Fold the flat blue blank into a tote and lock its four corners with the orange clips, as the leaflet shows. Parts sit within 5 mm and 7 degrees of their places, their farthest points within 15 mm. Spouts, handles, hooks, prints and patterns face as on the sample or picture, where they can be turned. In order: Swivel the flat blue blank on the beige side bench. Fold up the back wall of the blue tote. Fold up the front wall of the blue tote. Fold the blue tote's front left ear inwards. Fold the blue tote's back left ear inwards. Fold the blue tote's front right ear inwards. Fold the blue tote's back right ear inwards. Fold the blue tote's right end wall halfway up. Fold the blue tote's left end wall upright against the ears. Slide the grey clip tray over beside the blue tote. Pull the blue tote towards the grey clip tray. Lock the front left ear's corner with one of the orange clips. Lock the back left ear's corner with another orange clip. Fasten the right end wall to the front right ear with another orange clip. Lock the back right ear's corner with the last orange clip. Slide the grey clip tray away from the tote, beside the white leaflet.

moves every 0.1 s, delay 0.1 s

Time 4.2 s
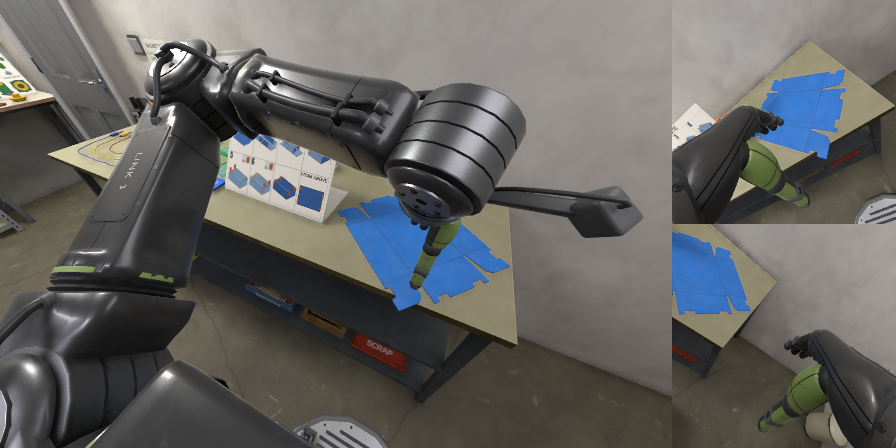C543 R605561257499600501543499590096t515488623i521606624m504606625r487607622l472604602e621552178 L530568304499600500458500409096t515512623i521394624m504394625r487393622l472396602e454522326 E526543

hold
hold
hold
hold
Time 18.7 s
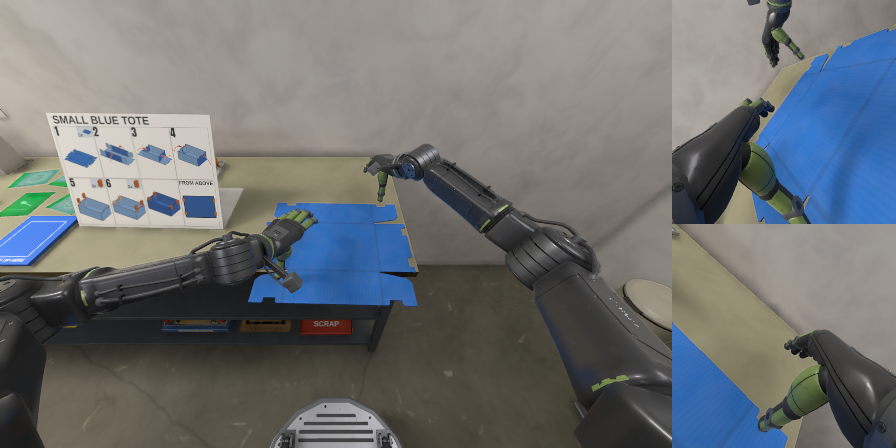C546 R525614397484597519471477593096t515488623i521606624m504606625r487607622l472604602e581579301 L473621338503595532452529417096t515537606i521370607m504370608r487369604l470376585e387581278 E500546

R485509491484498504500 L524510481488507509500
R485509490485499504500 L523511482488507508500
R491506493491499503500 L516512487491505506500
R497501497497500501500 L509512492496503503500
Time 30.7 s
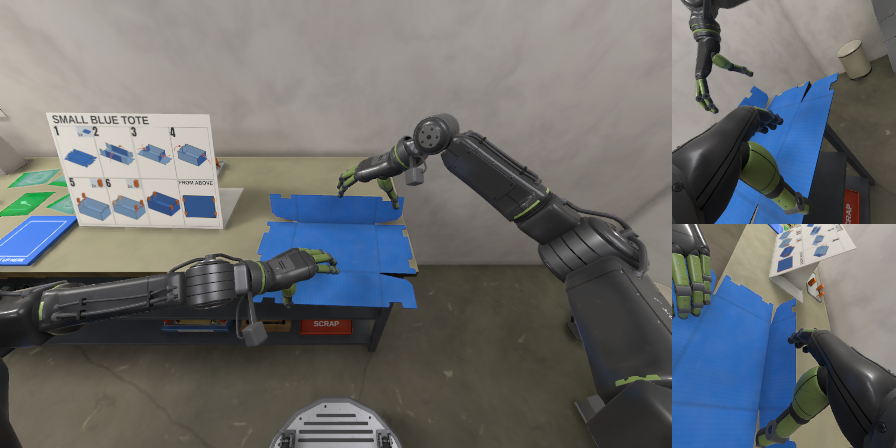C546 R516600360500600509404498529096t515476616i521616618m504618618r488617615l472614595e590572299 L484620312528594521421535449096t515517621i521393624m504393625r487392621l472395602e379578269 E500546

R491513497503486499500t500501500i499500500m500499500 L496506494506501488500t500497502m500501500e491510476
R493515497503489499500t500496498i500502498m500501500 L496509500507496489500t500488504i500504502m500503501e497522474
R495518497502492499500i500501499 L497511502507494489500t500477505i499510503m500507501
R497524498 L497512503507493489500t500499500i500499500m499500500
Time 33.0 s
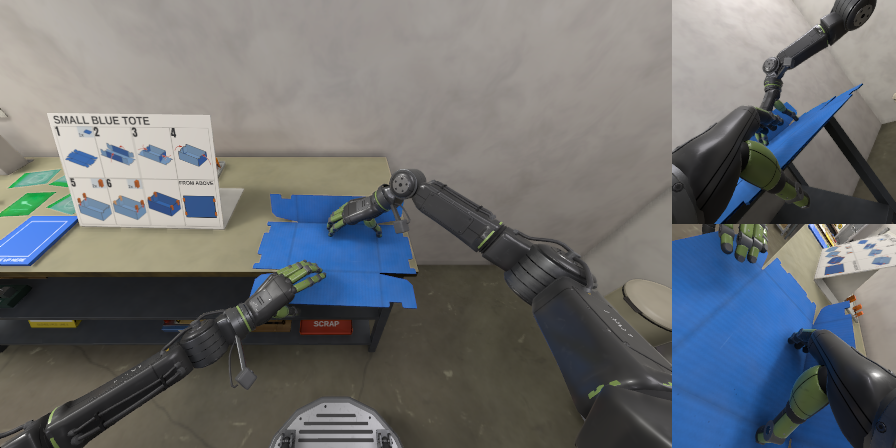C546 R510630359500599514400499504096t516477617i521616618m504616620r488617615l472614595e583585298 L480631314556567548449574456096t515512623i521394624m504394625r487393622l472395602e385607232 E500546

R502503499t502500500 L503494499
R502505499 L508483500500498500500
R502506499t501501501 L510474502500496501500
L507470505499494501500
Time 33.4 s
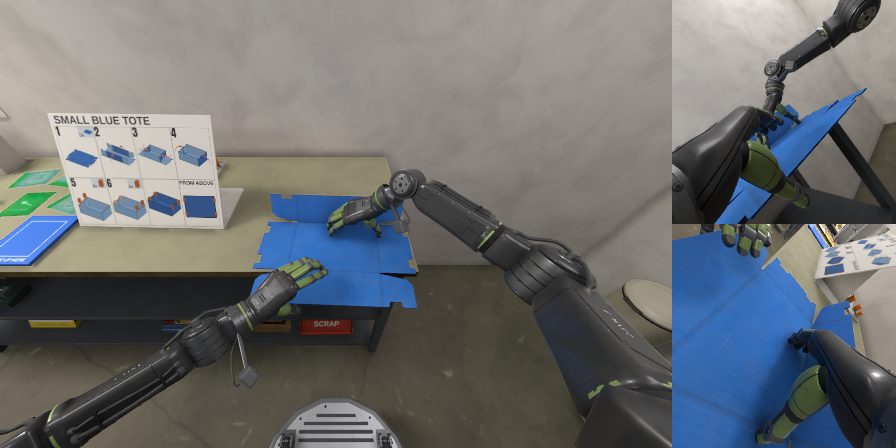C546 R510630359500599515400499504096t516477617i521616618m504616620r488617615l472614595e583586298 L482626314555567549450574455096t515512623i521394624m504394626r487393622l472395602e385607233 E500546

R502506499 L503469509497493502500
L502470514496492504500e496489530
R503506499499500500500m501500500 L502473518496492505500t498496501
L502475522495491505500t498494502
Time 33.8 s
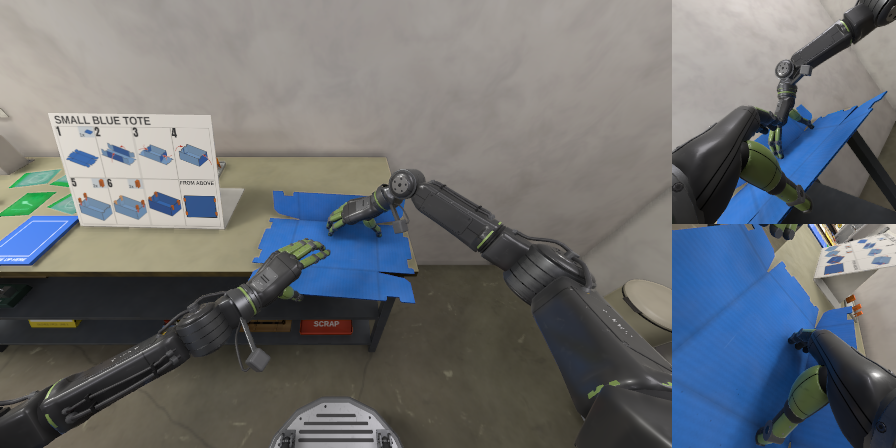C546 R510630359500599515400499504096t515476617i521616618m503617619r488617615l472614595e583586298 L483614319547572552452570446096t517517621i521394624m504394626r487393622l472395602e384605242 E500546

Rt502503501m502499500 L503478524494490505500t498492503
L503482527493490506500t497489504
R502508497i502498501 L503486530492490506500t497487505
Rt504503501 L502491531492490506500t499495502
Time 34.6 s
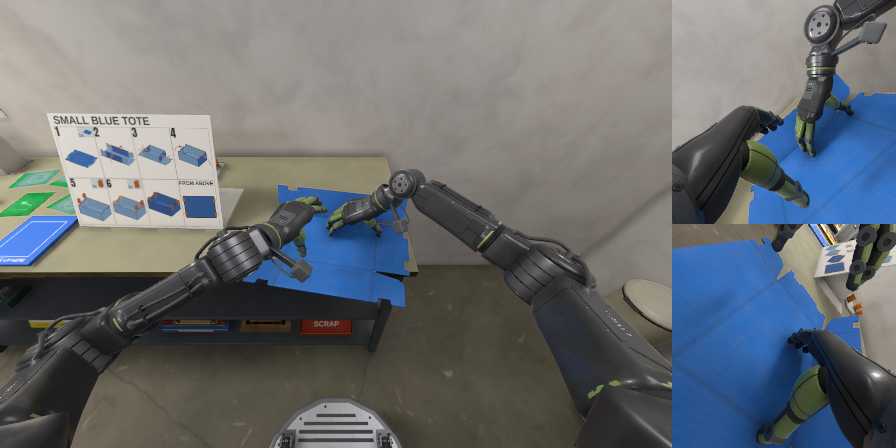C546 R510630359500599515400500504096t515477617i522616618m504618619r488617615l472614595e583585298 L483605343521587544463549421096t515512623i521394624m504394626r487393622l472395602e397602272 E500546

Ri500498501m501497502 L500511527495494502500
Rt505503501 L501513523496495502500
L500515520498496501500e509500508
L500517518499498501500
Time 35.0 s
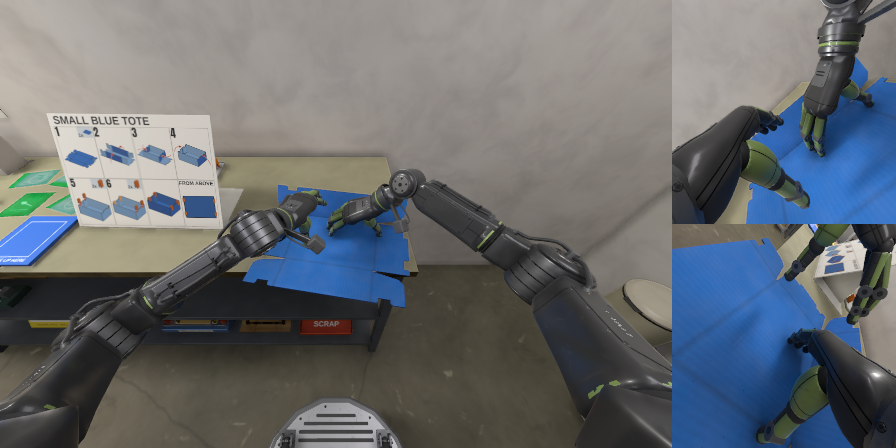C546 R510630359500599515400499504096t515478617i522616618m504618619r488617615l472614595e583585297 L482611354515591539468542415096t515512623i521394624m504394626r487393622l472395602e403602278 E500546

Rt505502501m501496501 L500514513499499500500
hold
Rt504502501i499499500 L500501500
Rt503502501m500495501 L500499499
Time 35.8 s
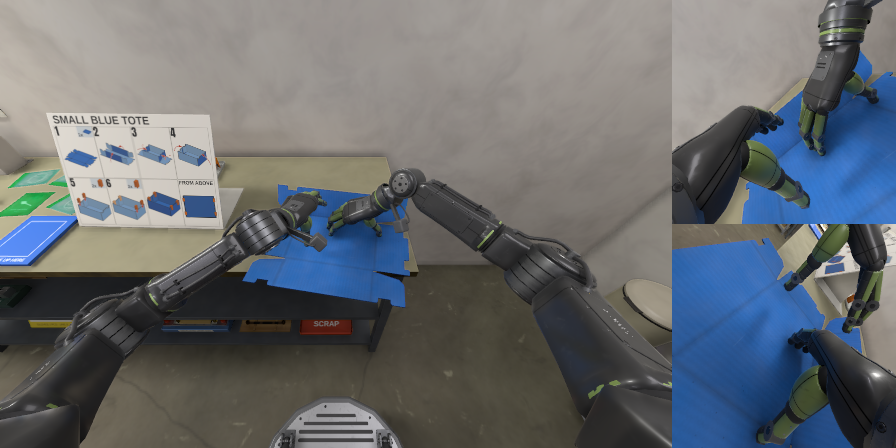C546 R510630359500599515400500504096t515478617i521615618m504617619r488617615l472614595e583585297 L482612354515591539468542415096t515512623i521394624m504394626r487393622l472395602e404602279 E500546

L500488470503505499500
L500494469503506499500
L500500470503506498500
Rm501496501 L501505472503506498500
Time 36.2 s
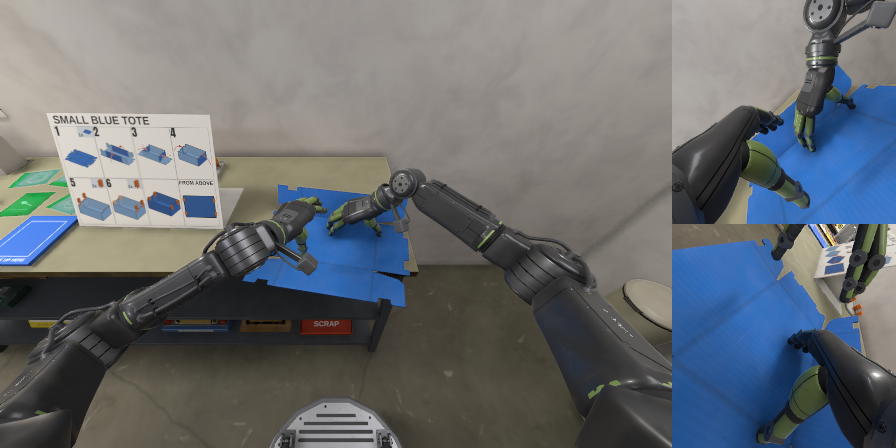C546 R510630359500599515400499504096t515478617i521615619m504617620r488617615l472614595e583585298 L482608342519589542463546420096t515512623i521394624m504394626r487393622l472395602e399602274 E500546

Ri500500499 L497509475502505499500
L490510479502505499500
Rm501496501 L480509486502504499500e471487474
Ri501501500 L466507493501503499500
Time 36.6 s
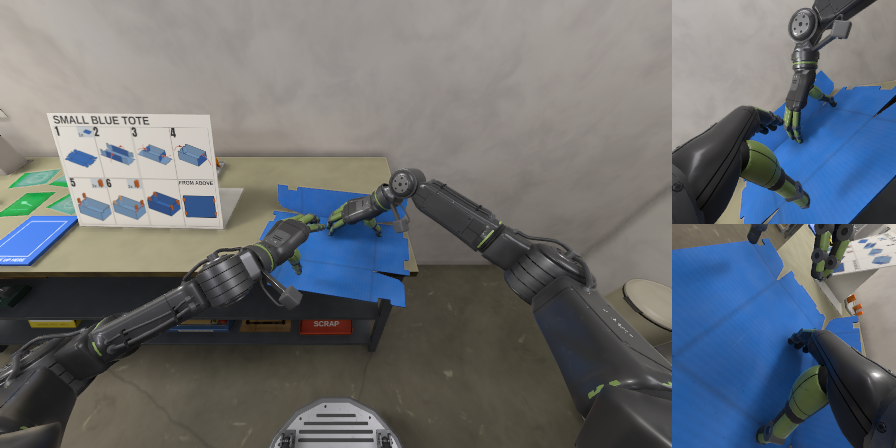C546 R510630359500599515400500504096t515478617i521615618m504616619r488617615l472614595e583585298 L480612332524587544457550425096t515512623i521394624m504394626r487393622l472395602e391603264 E500546

L456506498
L453506500500502499500
L462504500501502500500
Ri500499500 L481501500
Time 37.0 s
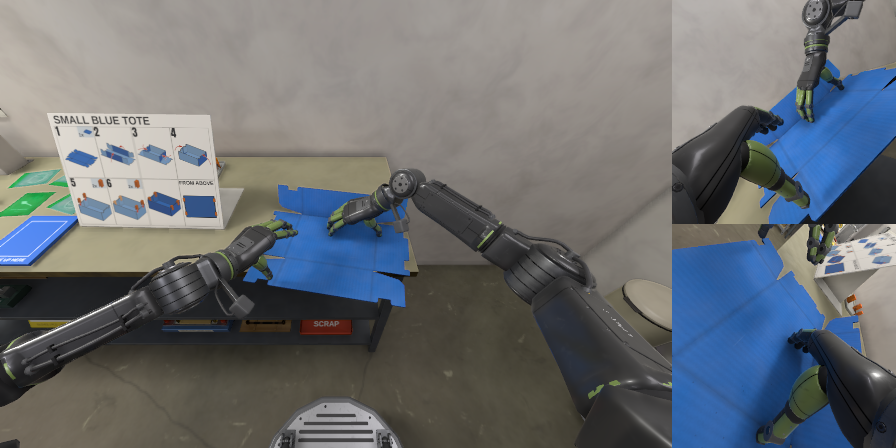C546 R511630359500599515400500504096t515478617i521616618m504616619r488617615l472614595e583585298 L461614331527586544456551426096t515512623i521394624m504394626r487393622l472395602e376591251 E500546

Rm501496502 L496500500500500500500
Rt504503502 L501499500
hold
R502505497499500501500 L502499507500501501500
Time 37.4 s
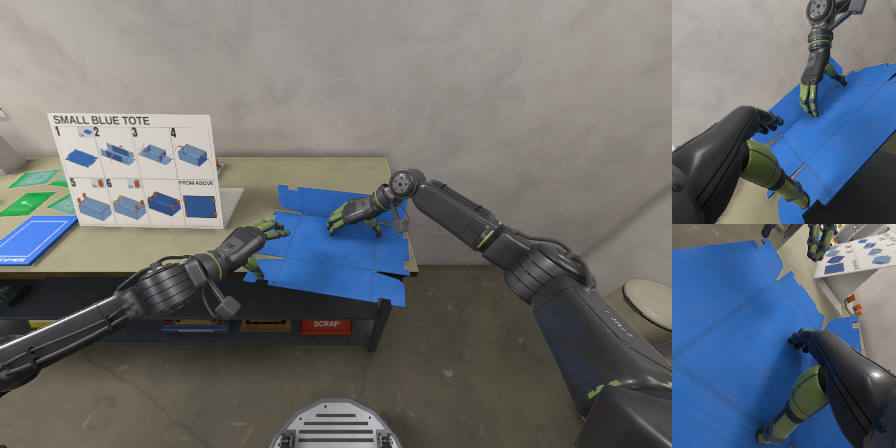C546 R510630359500599515400499504096t515477617i521616618m504616620r488617615l472614595e583585298 L459615331527586544455551427096t515512623i521394624m504394626r487393622l472395602e373586247 E500546

R502504497499500502500 L504499523501503501500
R503502497500500503500 L506500535502504502500
R503501498500500504500 L507500539502504502500
R503500498499500504500t504504502m499502499 L507500537501504502500
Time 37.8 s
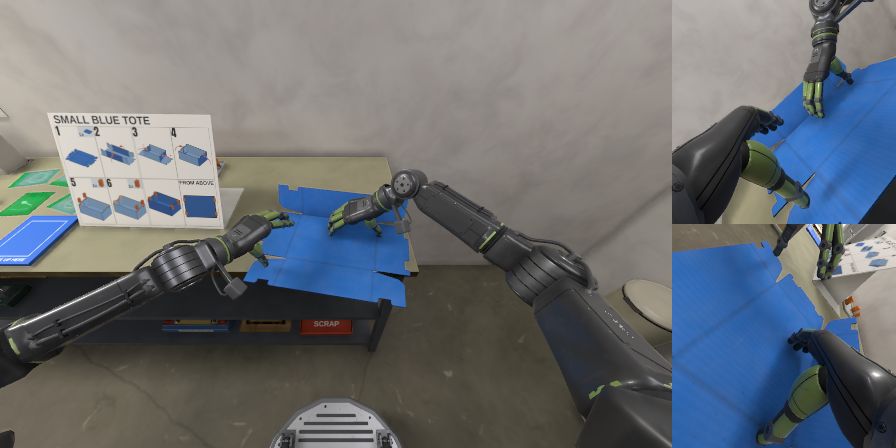C546 R511630359498599515400497503096t515477617i521616618m505613621r488617615l472614595e584586297 L460615342527586544451552430096t515512623i521394624m504394626r487393622l472395602e376587254 E500546

Rm499503498 L506500535502504502500
Rt504504501 L504503528502504502500
Rm500502499 L502508516
L501512505
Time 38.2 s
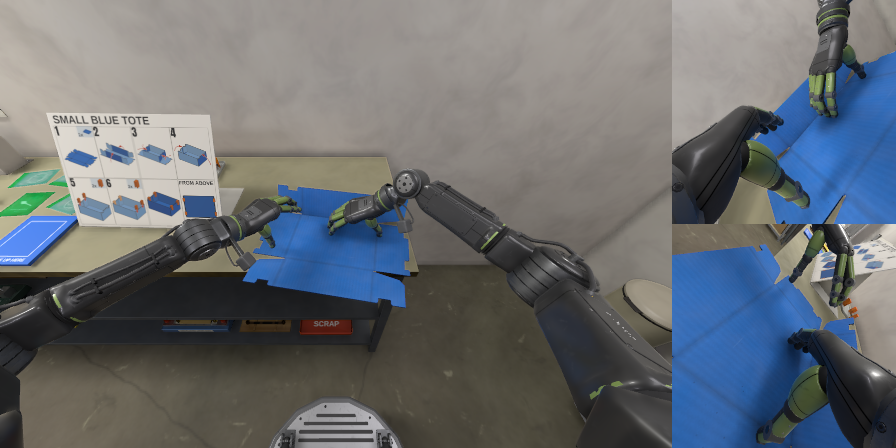C546 R511629358496599514400496503096t515478617i521616618m504615619r488617615l472614595e584586296 L461616356527586544446551433096t515512623i521394624m504394626r487393622l472395602e380586265 E500546

L501514500
R500502498500500502500 L502511495500499500500
L502508487500498501500
L503507480500497501500
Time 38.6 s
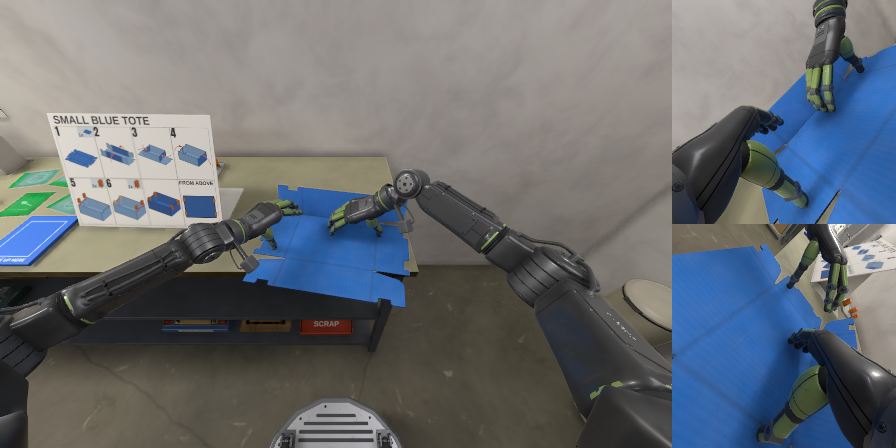C546 R511629359496599515400495503096t515479617i521616618m504616619r488617615l472614595e584586297 L462620356527586544446551433096t512510623i521394624m504394626r487393622l472395602e382588266 E500546

Rt505502501 L504506478501496500500t506505499
L505505477501495500500t508508498
L506505477500495500500t510510498
L506495481501496500500t508509498e500508490
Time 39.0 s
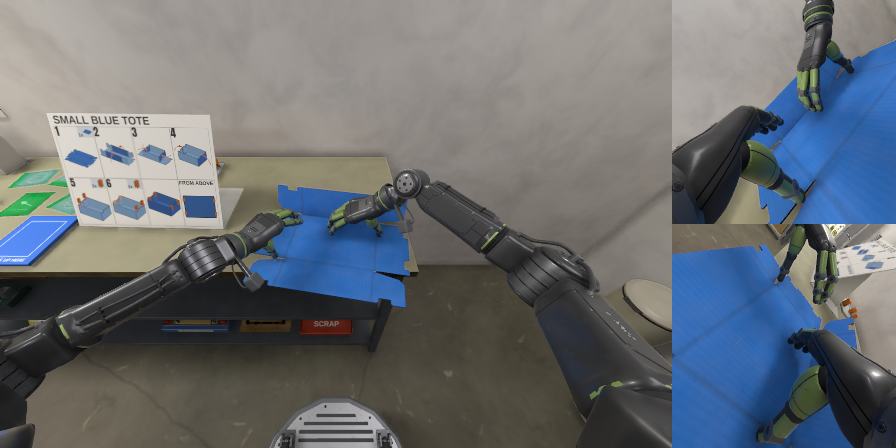C546 R511629359496599514400495503096t516478617i521616618m504616619r488617615l472614595e584586297 L463621347523585547449551431096t511507624i521394624m504394626r487393622l472395602e382594260 E500546

L506479485t509509498
R501503498t502502501 L508471481501502498500t506507498
R501505498500501500500 L512480468502505495500t500501500
R500507498 L516493457502507494500t496497501
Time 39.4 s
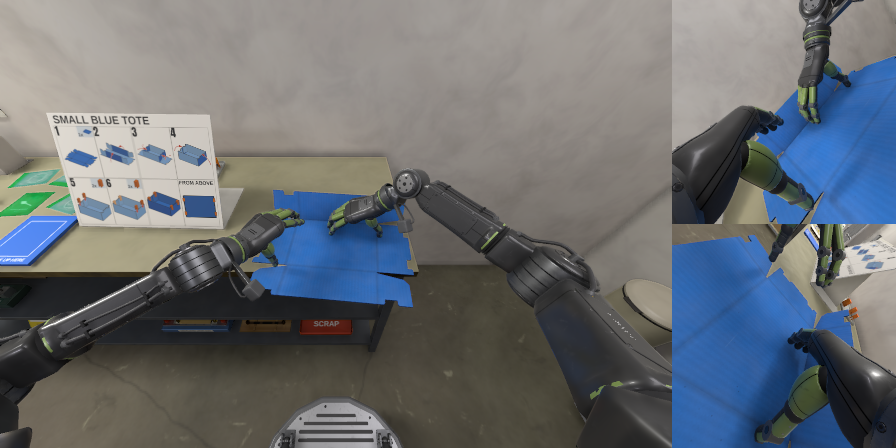C546 R511629358496599514400496503096t517478617i521616618m504616619r488617615l472614595e584586297 L466613339524585548449553432096t520516622i521394624m504394626r487393622l472395602e380593257 E500546

R500508498499500499500t501502501 L518498453502508494500
R501509499499500499500e499500500 L519498453502509494500
R501510499e500502499 L519499454502509494500
R502510499500501501500e501504498 L517502460503508494500
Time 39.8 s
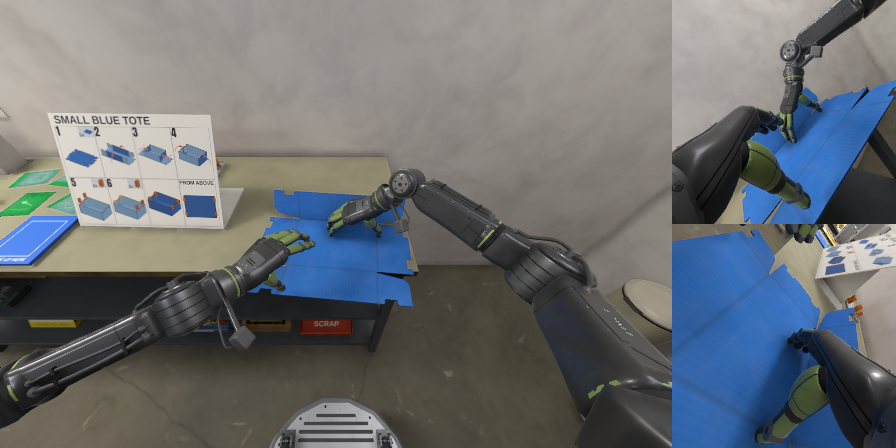C546 R510630359500599514400500504096t516477617i521616618m504616619r488617615l472614595e583585298 L475612319537580547447560440096t515513623i521394624m504394626r487393622l472395602e378595248 E500546

Rt502503502 L514509470505506492500
Rm499500501 L511517484507504491500
L507526499508502491500
Rt502504502i499500500 L504532508509500490500
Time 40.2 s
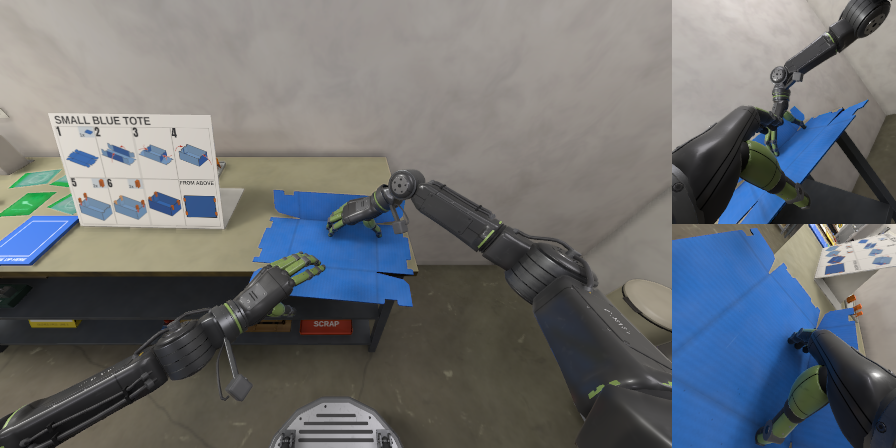C546 R510630359500599515400499504096t515476617i521616618m504616619r488617615l472614595e584585298 L481617309550570550450571451096t515513623i521394624m504394626r487393622l472395602e380601234 E500546

Rt502505502 L503535510510500489500
L502529508508500492500
Rm500500501 L502515504504500496500
Rt502506502
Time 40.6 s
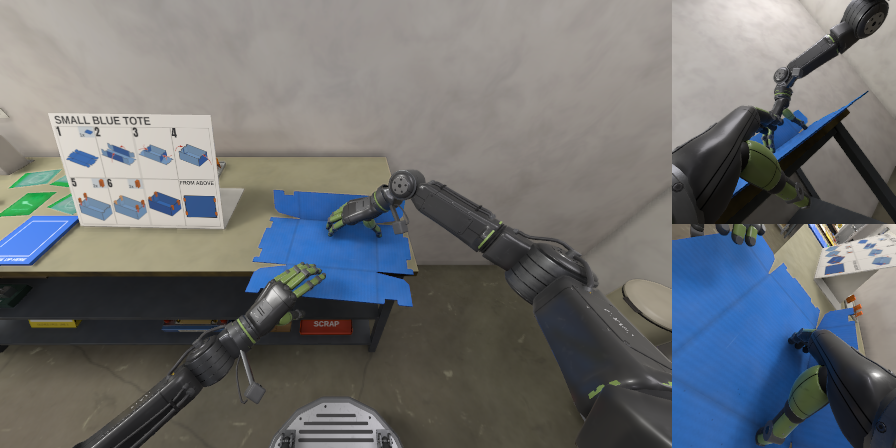C546 R510630359500599515400499504096t515476617i521616618m504617619r488617615l472614595e584585298 L482630312559556558460583460096t515513623i521394624m504394626r487393622l472395602e394616220 E500546

hold
Ri500500501
Ri501500501
Rt503505502m500498501
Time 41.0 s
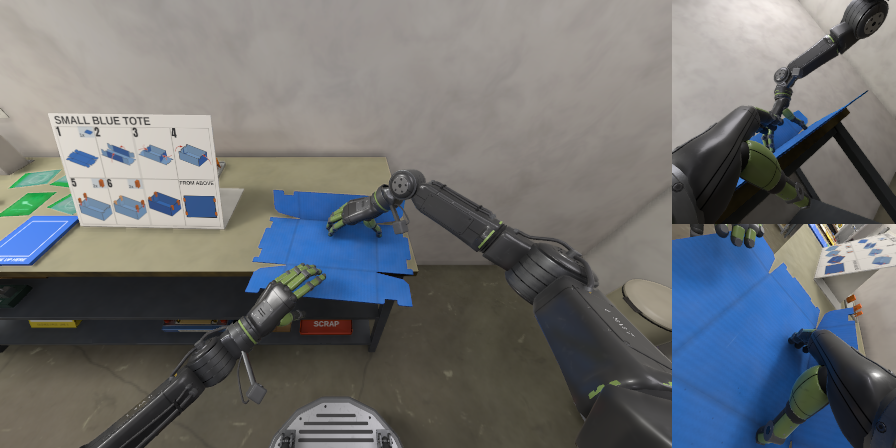C546 R510630359500599515400499504096t515477617i520616618m504618619r488617615l472614595e584585298 L482630312559556558460583461096t515513623i521394624m504394626r487393622l472395602e395617219 E500546

Rt504505502 L500500502
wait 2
Rm499497501
Rm499497502
Ri500499500m499496502 L500499502
L498492508500503501500
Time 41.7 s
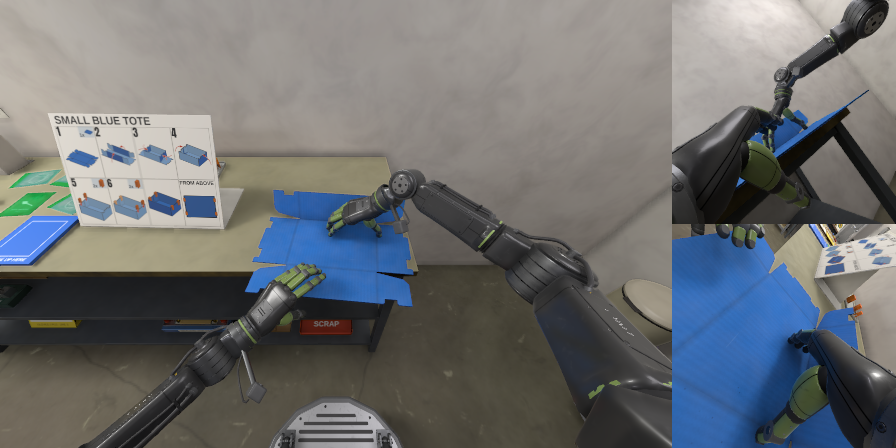C546 R510630359500599515400499504096t516477617i521616619m504618619r488617615l472614595e584585298 L482630313559556558460583461096t515513623i521394624m504394626r487393622l472395602e395617220 E500546

L497484513499506501500
Rt504506502 L497479514498505502500
Rm499496501 L499477512497501503500
Rm499495501 L502476511496498504500
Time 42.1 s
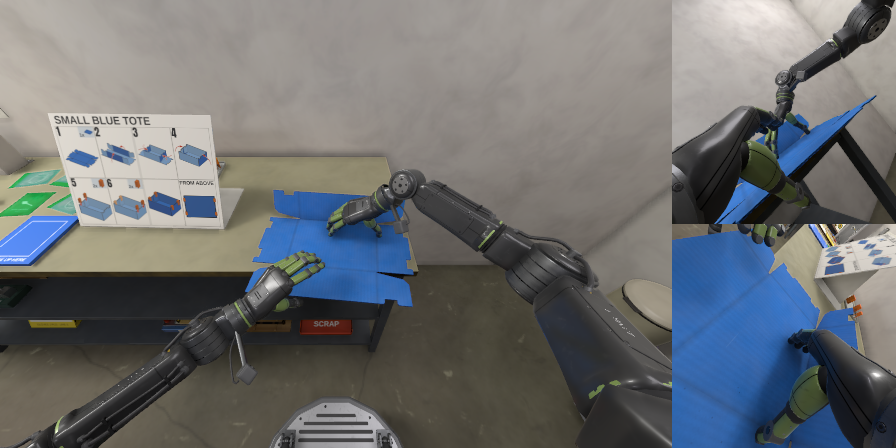C546 R510630359500599515400499504096t516477617i521616618m504618619r488617615l472614595e584585298 L481623317561558554456581461096t515513623i521394624m504394626r487393622l472395602e388611229 E500546

L503476511495496505500
Rt504505503i501498500 L504476514494495506500t499498501
L505478517493494507500t499496501
Rm501495502 L505481520493493508500e497478543
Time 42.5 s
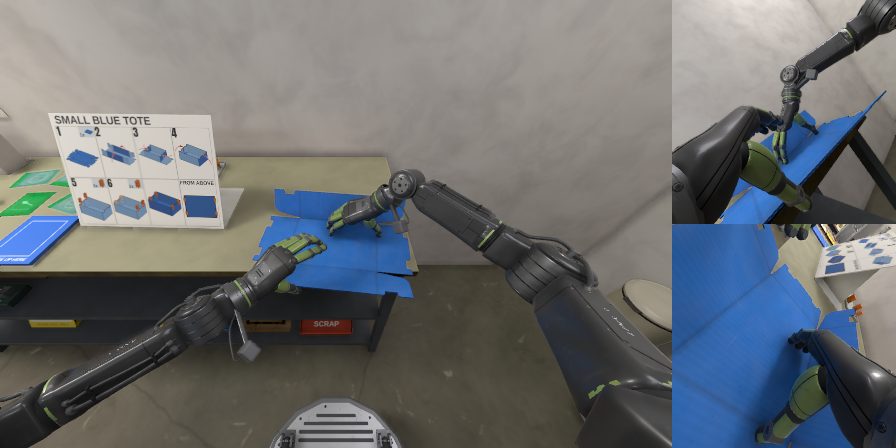C546 R510630359500599515400500504096t516477617i521615618m502617619r488617615l472614595e584585298 L482613322553567552453574452096t516517621i521394624m504394626r487393622l472395602e382603242 E500546

Rt502507503 L505483522492492508500t498493502e502482542
Ri501500500m502496502 L504485524492491507500t497493503
L505488525492491507500t497492503
Rm502497501 L504491527493491507500
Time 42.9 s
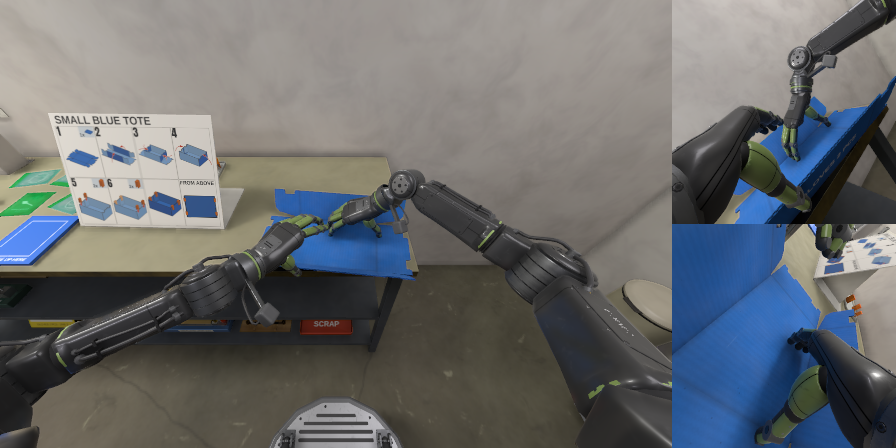C546 R510630359500599515400499505096t516477617i522615618m502616620r488617615l472614595e584585298 L482607331538579549453562437096t515516622i521394624m504394626r487393622l472395602e383596259 E500546

Rt502508502i500501500m503496501 L504494527493491506500t498491503
L503497518t499493502
L503499508498498501500
Ri499500501m502496502
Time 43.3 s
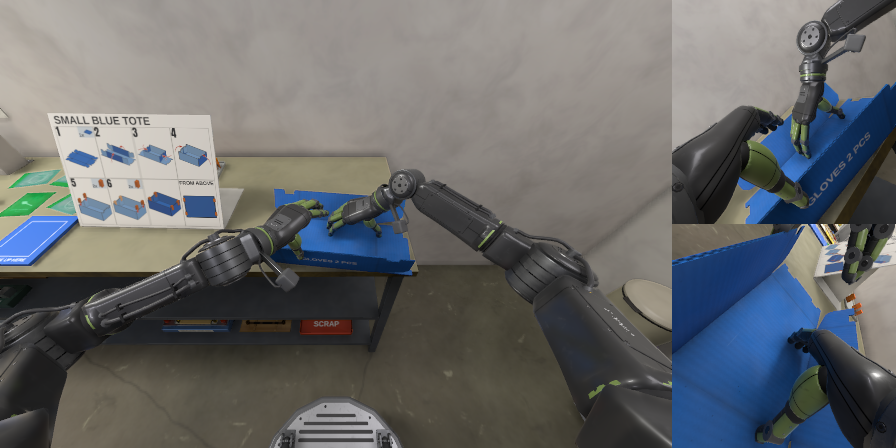C546 R510630359501599515400500505096t517478617i522616618m504617619r488617615l472614595e583585298 L482605339528585545456553428096t514512623i521394624m504394626r487393622l472395602e389595271 E500546

Rt503506503i499499501
Rt504505503 L501499503t501495502
L500499512499499501500
Rt502506502 L499500523497497502500
L500502528496495502500t499495501
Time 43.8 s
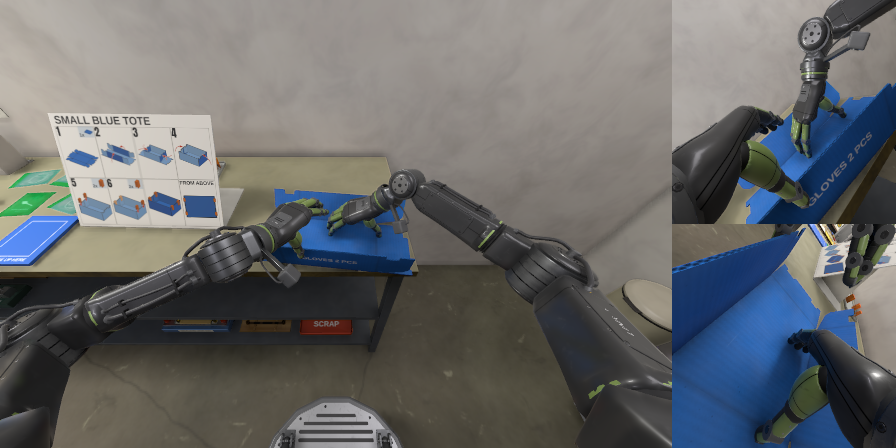C546 R510630359500599515400499505096t517477617i521616618m504616620r488617615l472614595e584585298 L482605341527586544456551426096t516512623i521394624m504394626r487393622l472395602e390594273 E500546

L500504529496495502500t498496501
Rm502497501 L500507528497495503500e512497515
L500510527497496503500t496496501
L501513524497497502500
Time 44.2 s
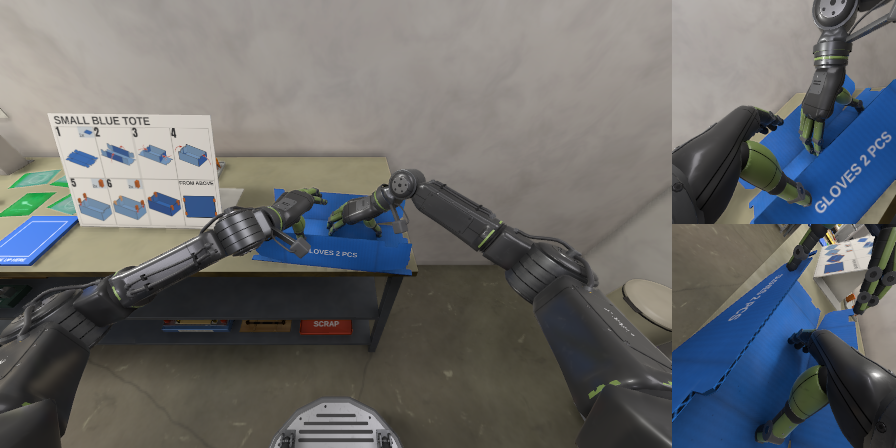C546 R510630359500599515400500505096t517478617i521616618m504617620r488617615l472614595e583585298 L481607352521589540460545420096t518512623i521394624m504394626r487393622l472395602e395593280 E500546

Rt502505503 L502515520498497501500t495496501
L502516517t495496501
L502516514500499501500
L500515510500499501500t495492502
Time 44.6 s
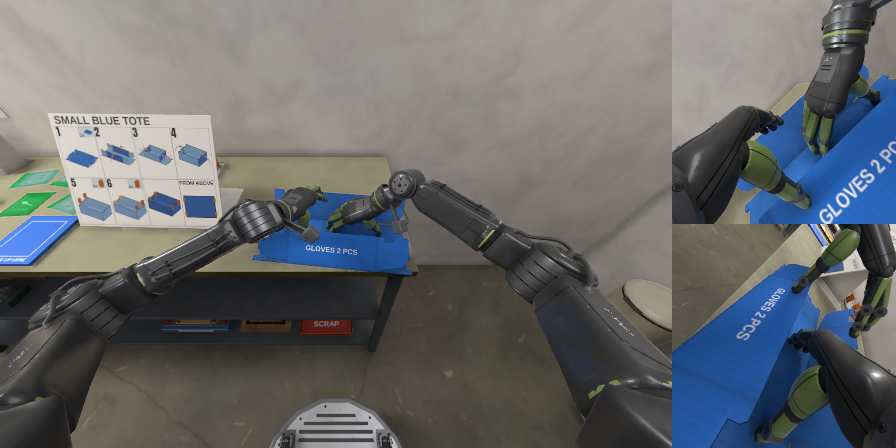C546 R510630359500599515400500505096t517477618i521616619m504616620r488617615l472614595e583585298 L482612361517591537463541417096t517515622i521394624m504394626r487393622l472395602e400593284 E500546

Rt503506502 Lt494489503
Lt494486504
L499511503t494485504
Ri500500499 L498503495503502499500t493484505
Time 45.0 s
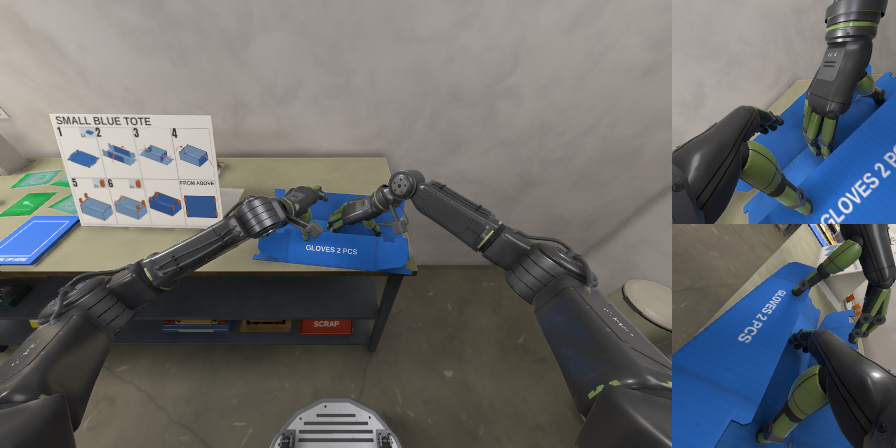C546 R510630360500599516400499505096t515478617i521616618m504616620r488617615l472614595e583585299 L482613363516592535463539415096t517519621i521394624m504394626r487393622l472395602e401593286 E500546

Rm502498500 L497494486504503499500t493483505
L497489479505504498500t494486503
L498487473505505498500
Rt502506502 L498491469505506497500t499496501
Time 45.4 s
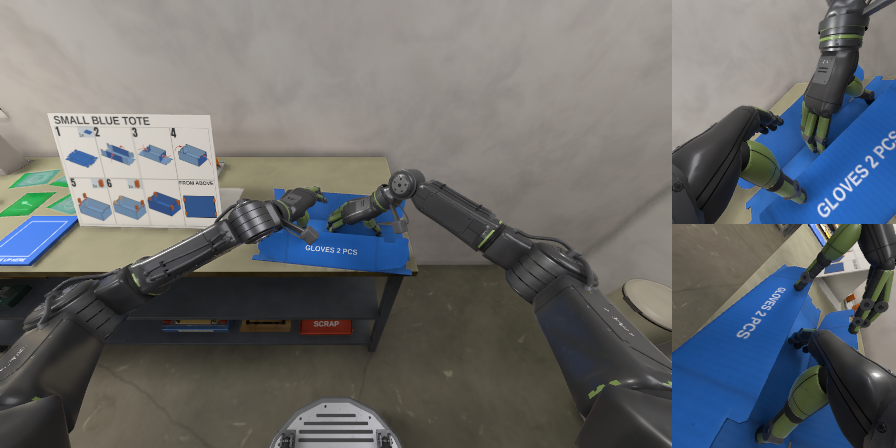C546 R510630359500599515400500505096t516478617i521616618m505616619r488617615l472614595e583585298 L481610356518591537461541417096t512505625i521394624m504394626r487393622l472395602e398593282 E500546

Rt499505502i500501499m499500500 L498496468505506497500t501500500e480500480
Rt499507503i500499500 L499503469504506498500t502503499
Rt499509504i500498501m499499501 L498508472503506498500t502505499
Rt500512504i500497502m500498501 L493510478502506498500t502506499
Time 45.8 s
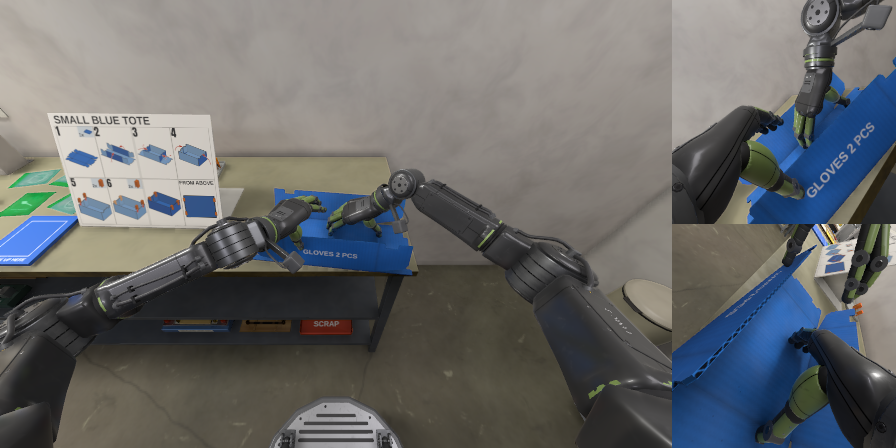C546 R510630359501599515400500505096t516478617i521616617m504616618r488617615l472614595e584585298 L481608343524588541456547424094t512503625i521394624m504394626r487393622l472395602e390593274 E500546

Rt500513505i500497502 L486510483502505499500t503506499
L473509492501504499500t502505499
Rt500511504 L460506501501503499500
Rt500510504i500498501 L453504506
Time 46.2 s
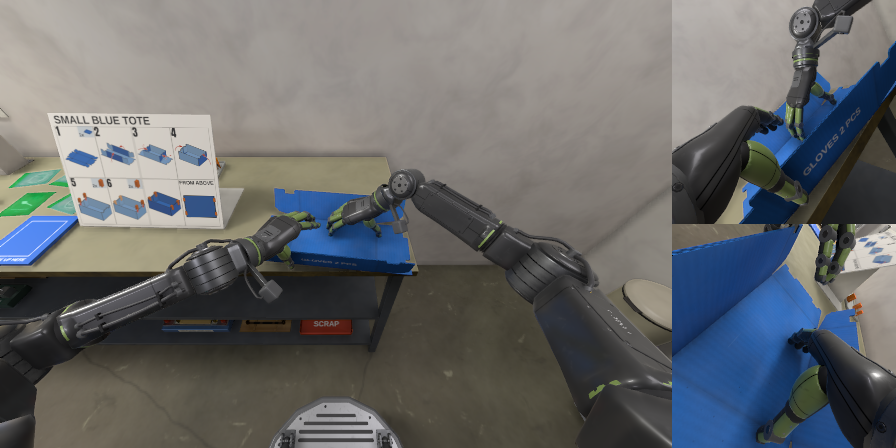C546 R510630359501599515400500505096t515478618i521615618m504616619r488617615l472614595e584585298 L474612336529586542451550429096t514510624i521394624m504394626r487393622l472395602e381591263 E500546

Rm500499501 L455504506500502500500
R502510499499499501500t500509504 L471502504
Rt500508503i500499500 L490500502
L500500501500500500500
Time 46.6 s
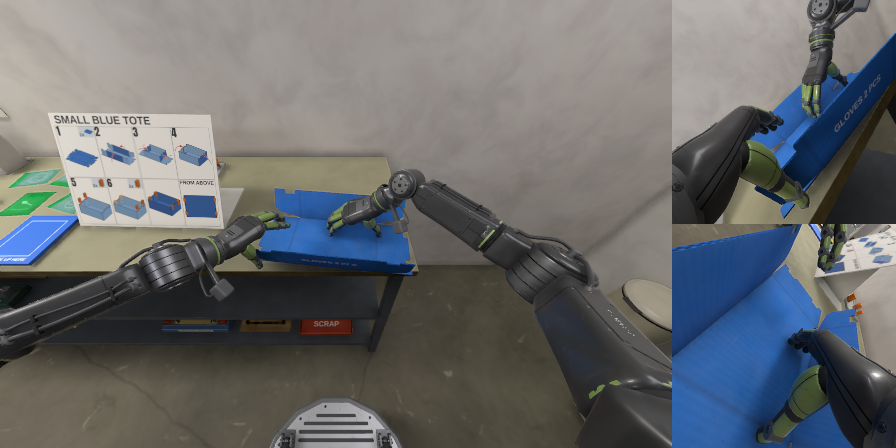C546 R511630359501599515400500505096t515478618i520615618m504616619r488617615l472614595e584585298 L457614338530586542450551430096t515512623i521394624m504394626r487393622l472395602e372579253 E500546

Rt500507502
hold
Rt500508503 L501500500
hold
L502499506
L503495517500499500500
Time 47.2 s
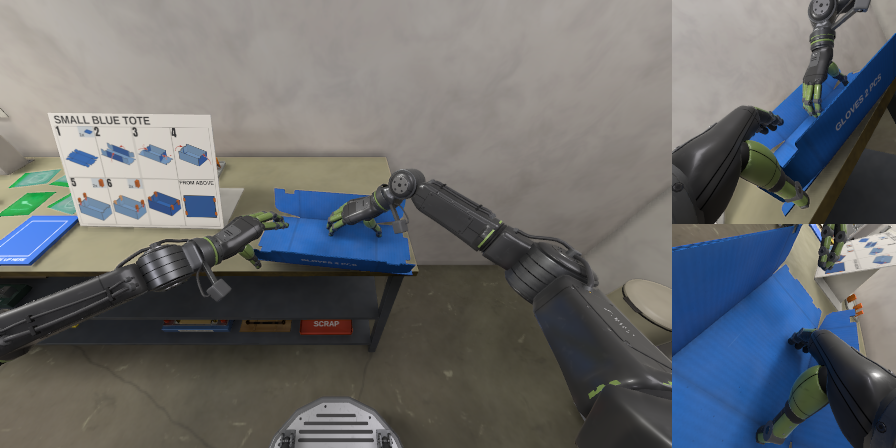C546 R510630359501599515400500504096t515478617i520615618m504616619r488617615l472614595e584585298 L456614338530586542450552430096t515512623i521394624m504394626r487393622l472395602e372579253 E500546

Rt500509504 L504493526500498500500
L506494529500497500500
L510496528500497500500
L514498526500496500500t500499500e516509524
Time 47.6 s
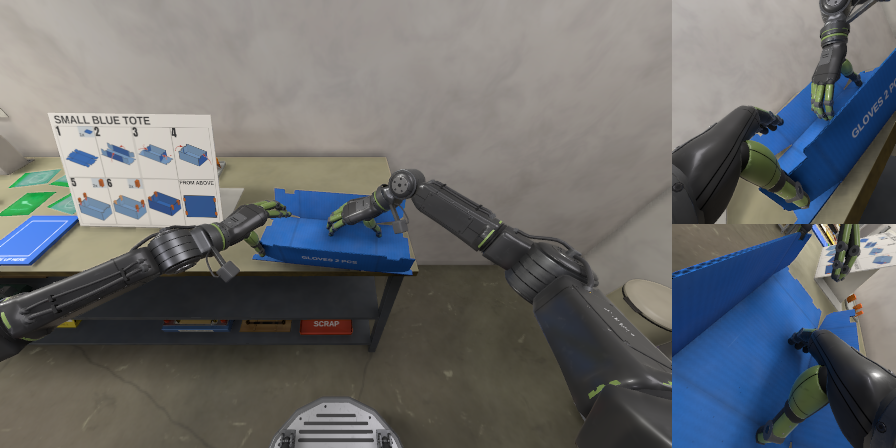C546 R510630359501599515400500504096t515477618i520615618m504616619r488617615l472614595e584585298 L457612347529586542452552429096t515513623i521394624m504394626r487393622l472395602e375581260 E500546

L519499522500495501500e519513523
L523499518500495500500t501497501
L527500512500495500500t501496502
L529500504500495500500
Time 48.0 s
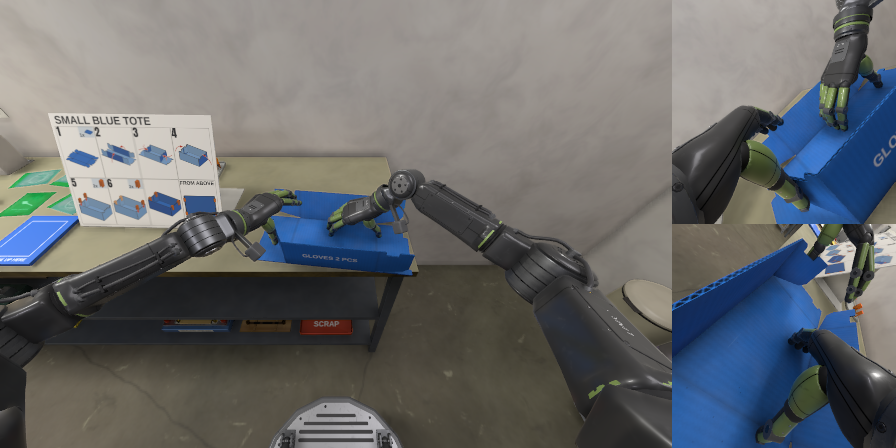C546 R510630359501599515400500504096t515477618i520615618m504616619r488617615l472614595e584585298 L464612357527586544456551426096t514514622i521394624m504394626r487393622l472395602e383586270 E500546

L529499496501495500500t502496501
L526500490501495500500
L521501486500495500500
L517501485500496500500t501499500
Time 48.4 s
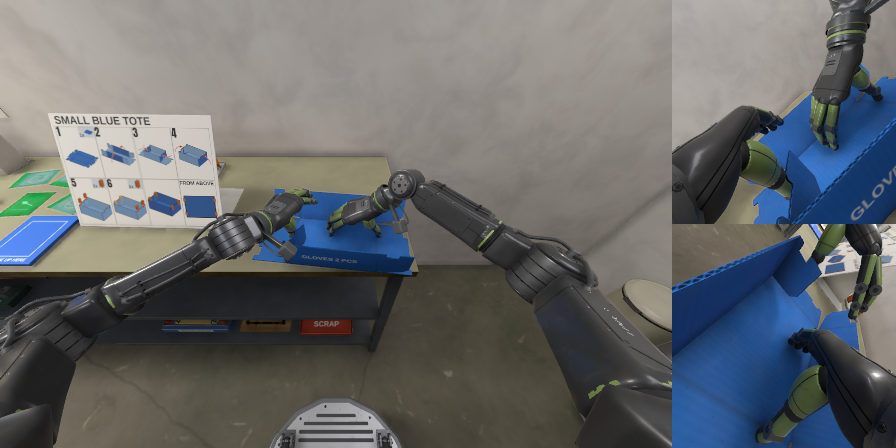C546 R510630359501599515400500504096t515477618i520615618m504616619r488617615l472614595e584585298 L476612356523586546462552423096t515511623i521394624m504394626r487393622l472395602e392595274 E500546

L513500487500497500500
L507500493t501502499
Lt501505498
Lt501507497
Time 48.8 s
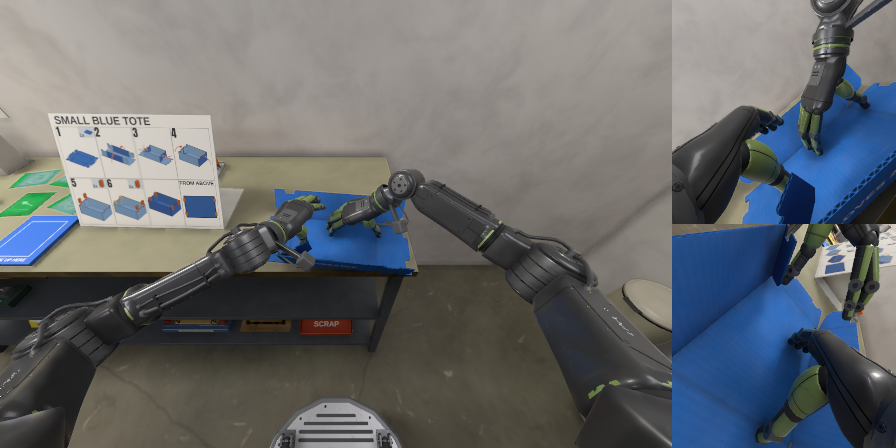C546 R510630359501599515400500504096t515478618i520615618m504616619r488617615l472614595e583585298 L481612351521586547465552422096t515510623i521394624m504394626r487393622l472395602e396600275 E500546

L497501505t501506498
L489503515e494492502
L481503521
L477502519501500500500t500501499
